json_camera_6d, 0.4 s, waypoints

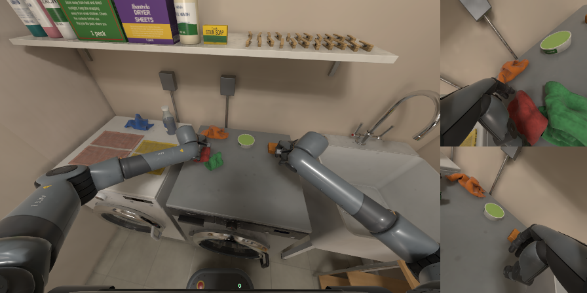R 274 55 671, -1 69 72, 8 -72 69, 28, tips 17 24 124, 26 69 125, 6 69 125, -15 69 121. L -99 22 787, 0 70 71, -17 70 -69, 96, tips 16 12 122, 29 -106 124, 6 -107 125, -18 -107 121. Base. Head 0 46. Camera 1477, 0 -70 -72
{"right": {"position": [0.274, 0.055, 0.671], "rotation": [-0.997, -0.063, 0.046, 0.077, -0.717, 0.693], "gripper": 0.028, "thumb": [0.017, 0.024, 0.124], "index": [0.026, 0.069, 0.125], "middle": [0.006, 0.069, 0.125], "ring": [-0.015, 0.069, 0.121]}, "left": {"position": [-0.099, 0.022, 0.787], "rotation": [0.986, 0.119, -0.114, -0.165, 0.703, -0.691], "gripper": 0.096, "thumb": [0.016, 0.012, 0.122], "index": [0.029, -0.106, 0.124], "middle": [0.006, -0.107, 0.125], "ring": [-0.018, -0.107, 0.121]}, "base": [0.000, 0.000, 0.000], "head": [0.001, 0.799]}

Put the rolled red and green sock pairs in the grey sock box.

{"right": {"position": [0.274, 0.056, 0.671], "rotation": [-0.997, -0.063, 0.045, 0.077, -0.717, 0.693], "gripper": 0.028, "thumb": [0.017, 0.024, 0.124], "index": [0.025, 0.069, 0.125], "middle": [0.006, 0.069, 0.125], "ring": [-0.015, 0.070, 0.121]}, "left": {"position": [-0.100, 0.046, 0.811], "rotation": [0.984, 0.128, -0.122, -0.177, 0.702, -0.690], "gripper": 0.096, "thumb": [0.017, 0.012, 0.122], "index": [0.029, -0.106, 0.124], "middle": [0.006, -0.107, 0.125], "ring": [-0.018, -0.107, 0.121]}, "base": [0.000, 0.000, 0.000], "head": [0.001, 0.799]}
